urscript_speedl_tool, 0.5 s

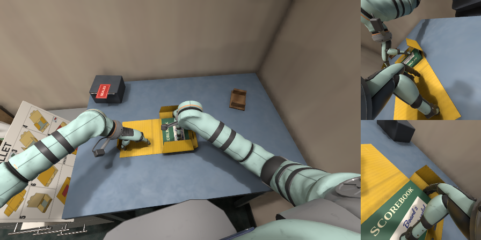R 0 592 375, -9 99 -11, -14 10 99, 81, tips 13 -19 99, 18 98 99, 4 99 100. L -149 600 292, 1 100 0, -97 1 -25, 55, tips 14 7 102, 13 -84 105, 5 -37 63. Base. Head -17 50. Camera 1391, 2 82 57, 100 -3 0

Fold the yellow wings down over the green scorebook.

speedl(in_tool([0.001, -0.011, -0.018, 0.00, 0.01, 0.00]), a=5) # right
rq_move(0) # right
set_thumb([0.000, 0.000, 0.000]) # right
set_index([0.000, 0.000, 0.000]) # right
set_middle([-0.002, -0.001, 0.002]) # right
speedl(in_tool([0.000, 0.000, 0.000, 0.00, 0.00, 0.00]), a=5) # left
rq_move(127) # left
set_thumb([0.000, 0.000, 0.000]) # left
set_index([0.000, 0.000, 0.000]) # left
set_middle([0.000, 0.000, 0.000]) # left
set_base([0.000, 0.000, 0.000])
set_head([0.00, 0.00])
